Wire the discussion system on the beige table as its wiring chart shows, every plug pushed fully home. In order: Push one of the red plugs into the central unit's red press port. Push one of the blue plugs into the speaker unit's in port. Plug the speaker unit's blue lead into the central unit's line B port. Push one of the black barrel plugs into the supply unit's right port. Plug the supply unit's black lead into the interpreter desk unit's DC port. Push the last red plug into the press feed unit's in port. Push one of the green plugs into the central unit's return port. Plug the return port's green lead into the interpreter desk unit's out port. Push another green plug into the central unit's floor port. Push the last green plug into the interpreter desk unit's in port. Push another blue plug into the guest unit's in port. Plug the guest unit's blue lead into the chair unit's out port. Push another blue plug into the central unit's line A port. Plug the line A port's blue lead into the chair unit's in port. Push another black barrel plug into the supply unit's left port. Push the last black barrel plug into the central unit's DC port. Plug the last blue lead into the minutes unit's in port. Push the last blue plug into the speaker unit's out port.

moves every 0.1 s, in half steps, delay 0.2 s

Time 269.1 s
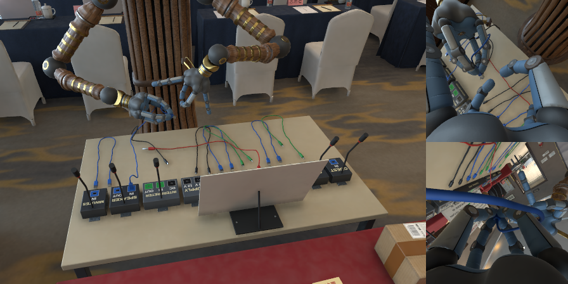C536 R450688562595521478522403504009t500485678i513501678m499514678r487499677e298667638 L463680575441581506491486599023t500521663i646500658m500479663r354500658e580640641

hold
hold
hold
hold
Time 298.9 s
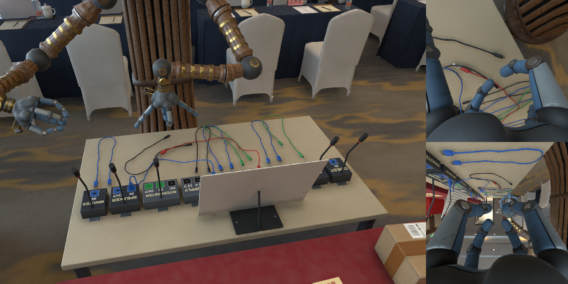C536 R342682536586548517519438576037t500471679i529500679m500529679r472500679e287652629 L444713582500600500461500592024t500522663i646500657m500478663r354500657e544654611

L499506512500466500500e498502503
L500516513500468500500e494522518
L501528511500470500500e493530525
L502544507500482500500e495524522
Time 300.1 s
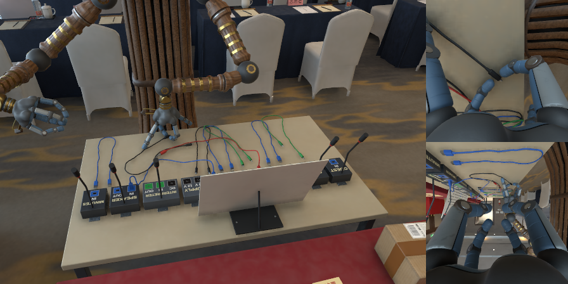C536 R342682536586548517519438576037t500471679i529500679m500529679r472500679e287652629 L443738586500600500429500571023t500521662i646500657m500479662r354500657e542664620

hold
Lt500496501m500503501
Lt500496501m500503501
Lm500503501
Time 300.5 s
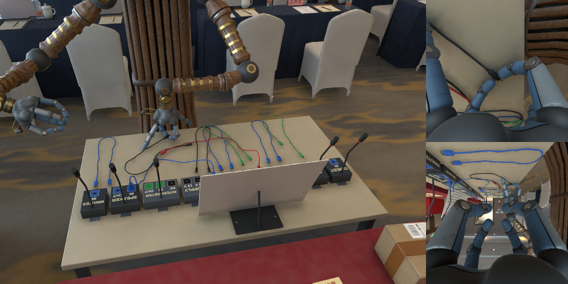C536 R342682536586548517519438576037t500471679i529500679m500529679r472500679e288652628 L443738586500600500429500571016t500517662i646500657m500482662r354500657e542664621

Lt500497501m500503501
Lt500501501m500499501
Lt500495497i497500503m500508495r503500503
Lt500489492i493500506m500518487r507500506
Lt500484487m500524480r507500506
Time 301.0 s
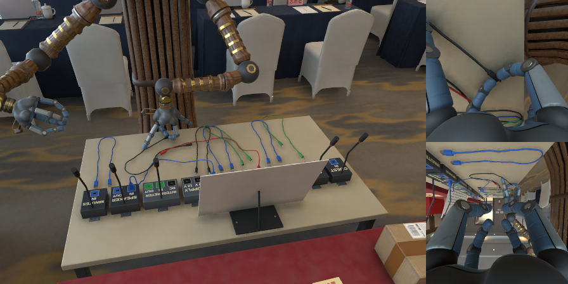C536 R342682536586548517519438576037t500471679i529500679m500529679r472500679e288652628 L443738586500600500429500571009t500513662i646500657m500485661r354500657e542664621

L502494501t500485488i492500507m500522481r508500506
L500480500r508500506
L498466496500502500500i492500506r508500506
L493458489499506504500i491500507r508500505
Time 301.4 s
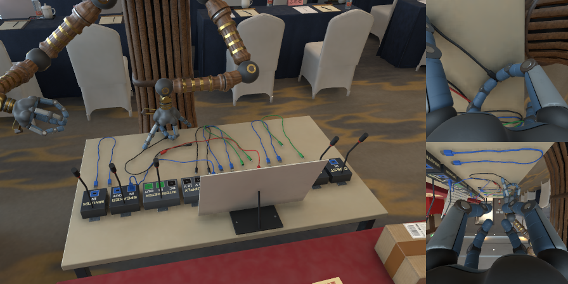C536 R342682536586548517519438576037t500471679i529500679m500529679r472500679e288652628 L443737586499600500429500571004t500511660i642500661m500487660r363500665e542664621

L488454480499512512500i492500506r508500505
L485450470495518519500i492500505r508500505e517478488
R522500507501500496500 L482446465493522522500i496500503r508500505e523474490
R559504516503500490500 L478444460491524524500e521478493
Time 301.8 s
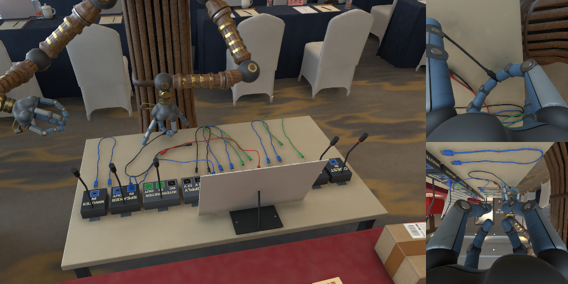C536 R342682536586548517519438576037t500471679i529500679m500529679r472500679e288652629 L441729583495600499433497574004t500511660i633500668m501487660r372500671e543662619

R584506523503500487500 L478446460490524525500i497500501r503500501e518482494
R588506524502500484500 L478446460489522524500i499500500r501500500e518484496
R587506525504500482500 L478444460489522524500r501500500e515484497
R587506525504500482500 L477446459487522523500r503500501e514484496
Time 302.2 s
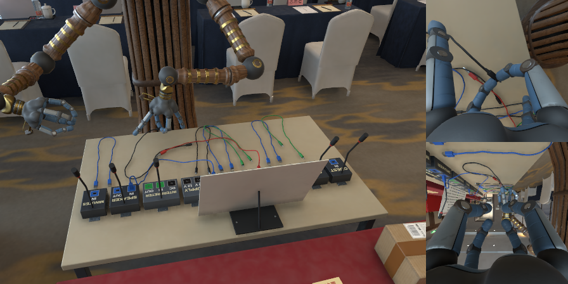C536 R353683539589543518515436575037t500471679i529500679m500529679r472500679e292658631 L436717574477597496448492585004t500511660i628500672m501487660r379500675e548657617

R587506525502500484500 L477446459486522524500e511488499
R588506524502500484500 L478446460486522524500r504500501e510490500
R588506524504500482500 L478446460484520523500e508492499
R588508524504500482500 L478446460481518524500e506494499
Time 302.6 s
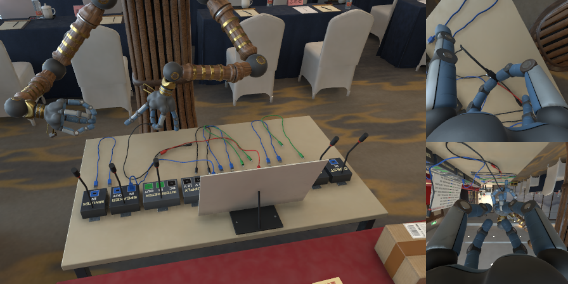C536 R375684544594529519506433574037t500471679i529500679m500529679r472500679e304671636 L429704563458590492468493594004t500511660i622500675m500487660r383500676e551652616

R587508525502500484500 L484458469485514519500
R587506525502500484500 L493480487
R568504520503500487500e544528509 L498494499498502503500
R533502510 L500500503
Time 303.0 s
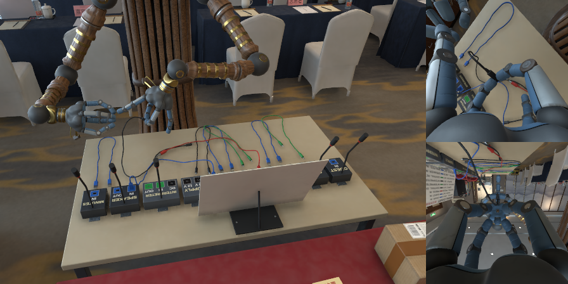C536 R395686549597516520497430572037t500471679i529500679m500529679r472500679e317680640 L424694555444582489480500598004t500511660i622500675m500487660r385500677e552651615

hold
hold
hold
hold
